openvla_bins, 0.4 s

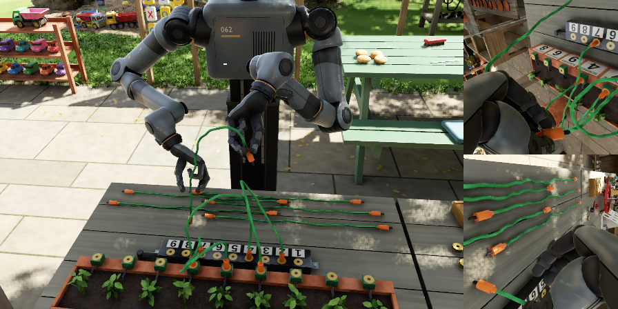R -126 102 1203, -2 99 -13, 98 5 19, 30, tips 17 23 124, 26 70 124, 6 70 125, -13 40 67. L 38 -11 933, 6 88 -47, 89 -27 -38, 3, tips 16 -34 123, 24 -58 125, 6 -51 125, -14 -43 56. Base. Camera 879, -4 -83 -56

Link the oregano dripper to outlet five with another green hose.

126 146 138 137 132 125 80 128 128 128 128 128 128 128 128 128 128 128 128 128 128 128 128 128 128 0 128 128 128 128 128 128 128 128 128 128 128 128 128 128 128
